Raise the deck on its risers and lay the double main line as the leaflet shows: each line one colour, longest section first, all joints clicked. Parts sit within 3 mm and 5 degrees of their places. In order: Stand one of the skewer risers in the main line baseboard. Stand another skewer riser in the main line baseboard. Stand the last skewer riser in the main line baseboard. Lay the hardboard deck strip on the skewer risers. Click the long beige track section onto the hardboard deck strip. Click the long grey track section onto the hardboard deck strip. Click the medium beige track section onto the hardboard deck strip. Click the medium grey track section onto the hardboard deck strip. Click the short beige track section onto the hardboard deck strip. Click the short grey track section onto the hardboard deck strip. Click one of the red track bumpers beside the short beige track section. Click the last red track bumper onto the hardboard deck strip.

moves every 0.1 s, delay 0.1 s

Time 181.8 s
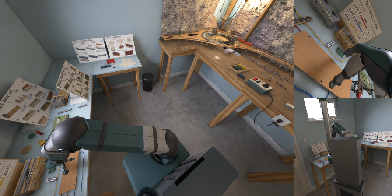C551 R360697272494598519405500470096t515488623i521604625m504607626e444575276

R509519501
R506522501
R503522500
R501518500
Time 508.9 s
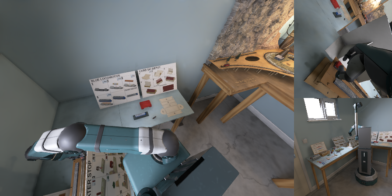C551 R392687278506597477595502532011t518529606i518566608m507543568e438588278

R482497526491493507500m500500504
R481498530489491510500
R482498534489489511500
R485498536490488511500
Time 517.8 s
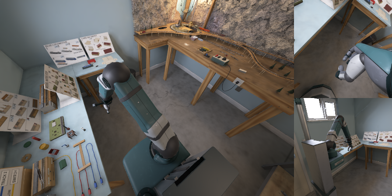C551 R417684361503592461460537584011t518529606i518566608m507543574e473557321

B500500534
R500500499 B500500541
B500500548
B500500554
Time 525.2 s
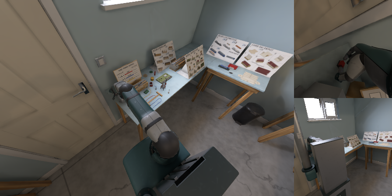C551 R412712434518593532413500549016t517525607i517569608m507543574e470608349

Ri501495500
Ri500495500
Rt501501500i501495500
Rt501502500i501495500
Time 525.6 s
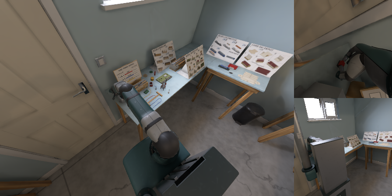C551 R412712434518593532413500549008t517529607i518562608m507543574e470608349

Rt500504500i500495500
Rt500502500i500499500
Rt500501498i500498498
Rt500503497i501496497m500500497
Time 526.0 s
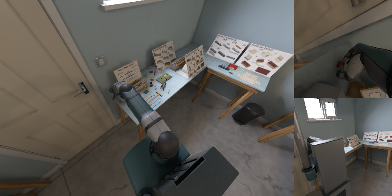C551 R412712434518593532413500549006t518530607i518560609m507543574e470608349

Rt500504497i501495497
Rt500505498i501494498m500500497
Rm500500497
Rm500500497
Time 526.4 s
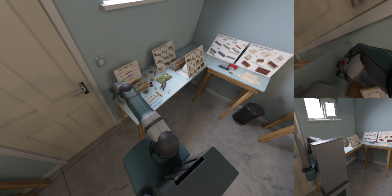C551 R412712434518593532413500549005t518531606i518560608m507543570e470608349

Rm500500497
hold
R500499500m500500497
R500496500
R500493500
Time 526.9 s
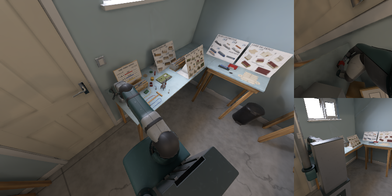C551 R412711434518593532413500549005t518532607i518560608m507544566e470608349

R500491500t500503498m500500497
R500487500
R500481499
R501474496501500501500m500501499
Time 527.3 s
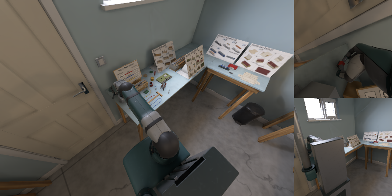C551 R412708434517593532413500549005t518532607i518560608m507544564e470605348

R501466493502501503500
R501461485502503506500
R502459476502505510500
R503461468500507513500
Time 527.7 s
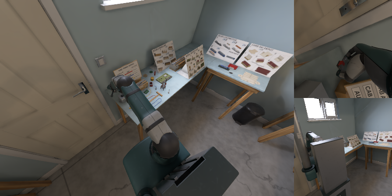C551 R412694431514593534414494551005t518532607i518560608m507544563e472590345

R505467461498508514500
R506475457495509513500
R507481455492509512500
R507485456489509510500
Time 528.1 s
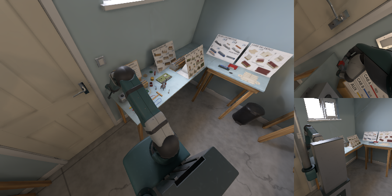C551 R413680415499595531423479560005t518532607i518560608m507545563e475570337

R508489458487509508500
R508493460485509505500
R508495463484509502500
R508496467483509500500
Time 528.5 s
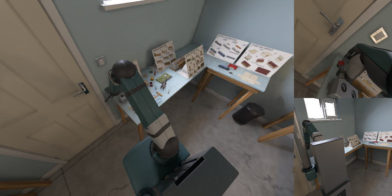C551 R417675394490599513436483575005t518532607i518560608m507545563e479557326

R508497470483509498500
R507498472484508497500
R507499475484508495500
R507500477485507494500
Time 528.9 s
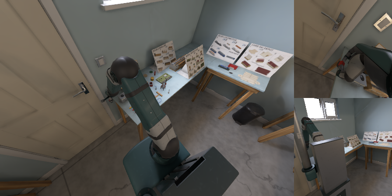C551 R420674381492599490446504584005t518532607i518560608m507545563e480552322

R506499480486507494500
R505500483487506493500
R504500486489505493500
R503500490491504494500
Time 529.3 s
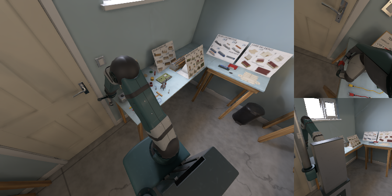C551 R423673372499596471456525586005t518532607i518560608m507545563e480551320

R503500492493503495500
R502500495495502497500
R501500498
hold
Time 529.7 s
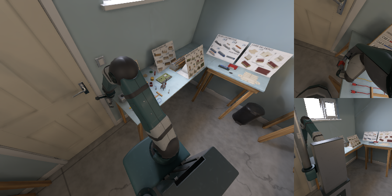C551 R424673368503593463461535585005t518532607i518560608m507545563e480552320

R500500500500500500500
R500500500
B500500499
R501500500 B500500495
B500500487
B500500479
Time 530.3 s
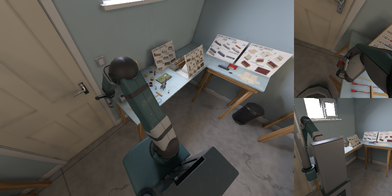C551 R424673368503593463461536585005t518532607i518560608m507545563e480552320

R501500501 B500500472
Ri501493496 B500500466
R500500501 B500500459
B500500453
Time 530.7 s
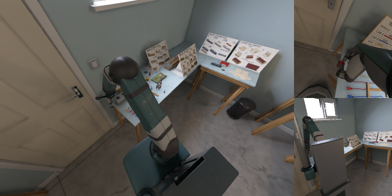C551 R425673369503593463461536585005t518532607i518560608m507545563e480552320

B500500448
R501500500 B500500442
R501500500500501500500 B500500437
B500500432
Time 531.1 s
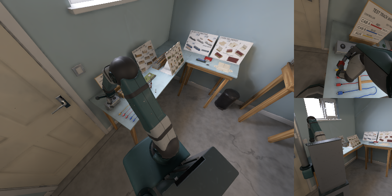C551 R424673369503593463461536585005t518532607i518560608m507545563e480552320

B500500429
B500500425
B500500421
R501500501 B500500419
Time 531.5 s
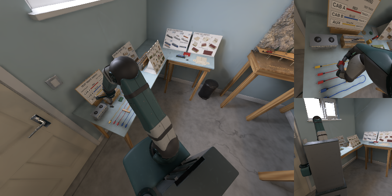C551 R425673369503593463462536585005t518532607i518560608m507545563e480552320

B500500417
B500500415
B500500413
B500500413
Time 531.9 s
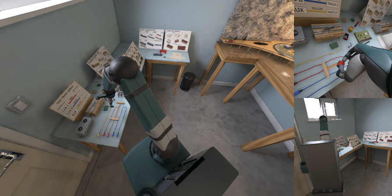C551 R425673369503593463462536585005t518532607i518560608m507545563e482552322

B500500414
B500500414
B500500416
B500500418
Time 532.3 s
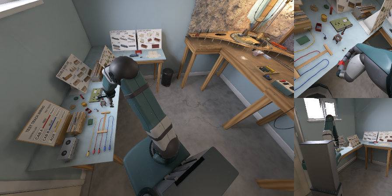C551 R425673369503593463462536585005t518532607i518560608m507545563e480552320

B500500420
B500500423
B500500427
B500500431
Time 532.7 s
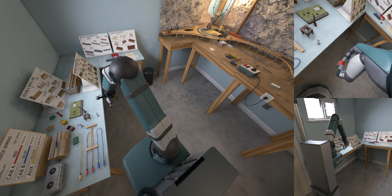C551 R425673369503593463462536585005t518532607i518560608m507545563e481552321

Rt499502499 B500500436
B500500441
R500500499 B500500446
B500500451
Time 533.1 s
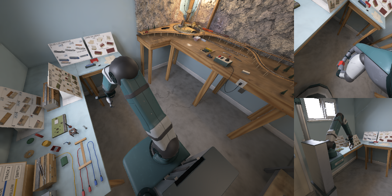C551 R425673369503593463462536585006t518531607i518560608m507545563e481552321

B500500457
R500499500 B500500464
B500500471
B500500478
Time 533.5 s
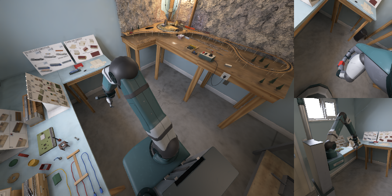C551 R424673369503593463462536585006t518531607i518560608m507545563e480552320

R499500500 B500500484
R499500499500499500500 B500500491
hold
hold
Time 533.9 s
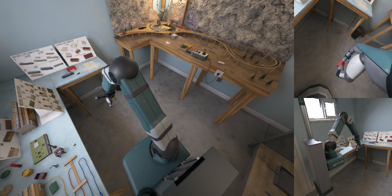C551 R424673368503593463462536585006t518531607i518560608m507545563e480552320

hold
B501500500
B504500501
B508500503
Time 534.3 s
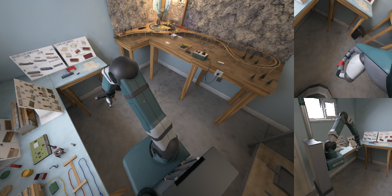C551 R424673368503593463461536585006t518531607i518560608m507545563e480552320

B512500505
B517500506
B522500507
B526500509
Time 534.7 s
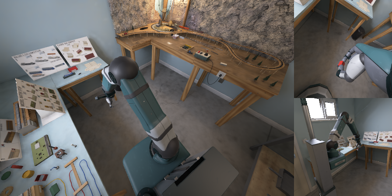C551 R424673368503593463461535585006t518531607i518560608m507545563e480552320

B530500511
B534500512
B538501513
B542501515
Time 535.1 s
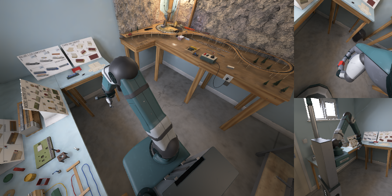C551 R424673368503593463461536585006t518531607i518560608m507545563e480552320

B546501515
B549501515
B552501517
B556501518
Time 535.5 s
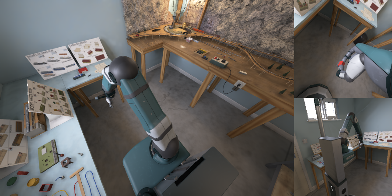C551 R424673368503593463461536585006t518531607i518560608m507545563e480552320

B559501519
B562501520
R499500500 B564501522
B567501523
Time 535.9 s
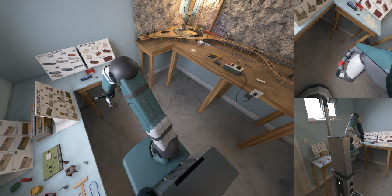C551 R424673368503593463461536585006t518531607i518560608m507545563e480552320

B569502524
B571502524
B573502523
B574502523
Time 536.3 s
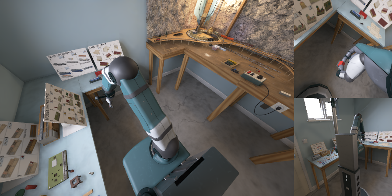C551 R424673368503593463461536585006t518531607i518560608m507545563e482552317

B575502525
B576502525
B577502525
B577502525
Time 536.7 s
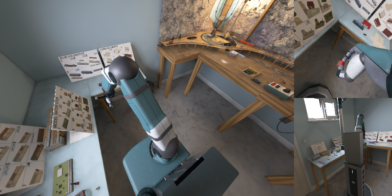C551 R424673368503593463461536585006t518531607i518560608m507545563e482552317

B577502525
B577502525
B576502525
B575502525
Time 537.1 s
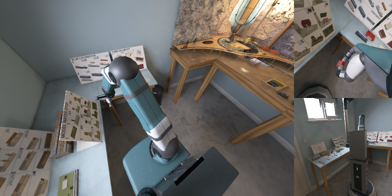C551 R424673368503593463461536585006t518531607i518560608m507545563e480552320

B575502525
B574502524
B572502523
B570502523
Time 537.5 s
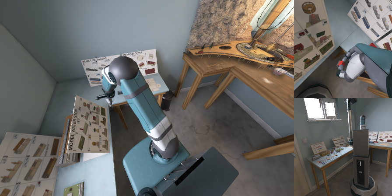C551 R424673368503593463461536585006t518531607i518560608m507545563e480552320

B569501522
B567501521
B564501522
B561501522
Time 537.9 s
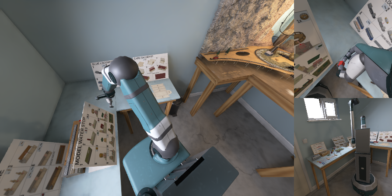C551 R424673368503593463461536585006t518531607i518560608m507545563e480552319

B558501520
B555501519
R501500500 B552501517
B549501516
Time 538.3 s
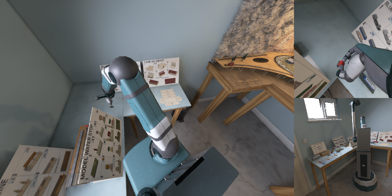C551 R424673368503593463461536585006t518531607i518560608m507545563e482552318

B545501515
B541501513
B537501512
B533501510
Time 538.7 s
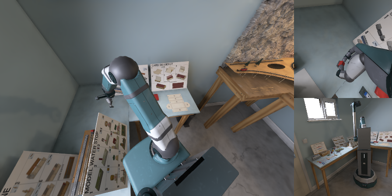C551 R424673368503593463461536585006t518531607i518560608m507545563e481552318

B530501509
B525500507
B521500506
B516500505
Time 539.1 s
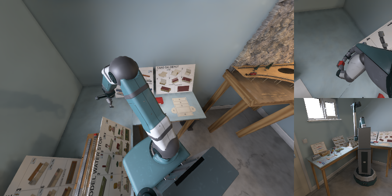C551 R424673368503593463462536585006t518531607i518560608m507545563e481552319

B512500505
B507500504
hold
hold
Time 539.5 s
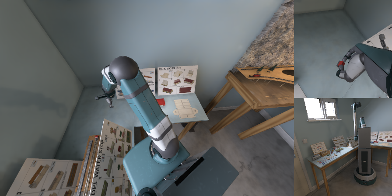C551 R424673368503593463461536585006t518531607i518560608m507545563e480552320

hold
hold
hold
hold
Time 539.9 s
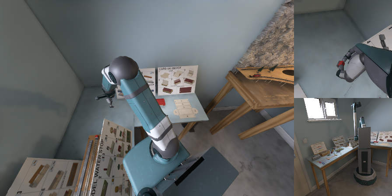C551 R424673368503593463461536585006t518531607i518560608m507545563e480552320

hold
R498500498498503500500
R496500495496506499500
R494500493494509498500
R492500491493511498500
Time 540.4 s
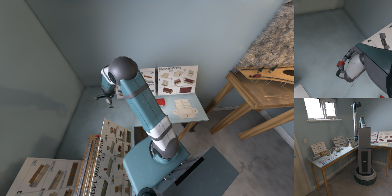C551 R423673367502591459467539586006t518531607i518560608m507545563e479552320

R490501489492513497500
R490501488491514496500
R490501487491515495500
R489500486492515495500
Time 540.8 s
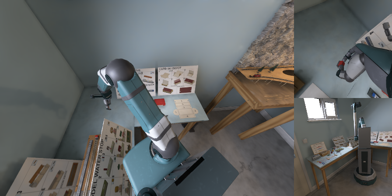C551 R419673362497586448486551585006t518531607i518560608m507545563e475555320

R490500486493516494500
R490501485493516494500
R490501486494515493500
R491501485494515493500
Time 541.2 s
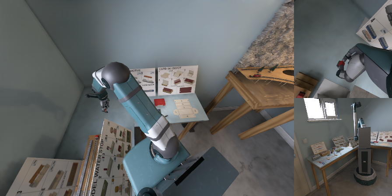C551 R414673355491580441510560579006t518531607i518560608m507545563e471557319

R491501485495515492500
R491500485495515491500
R491501484496515491500
R492501484497515491500
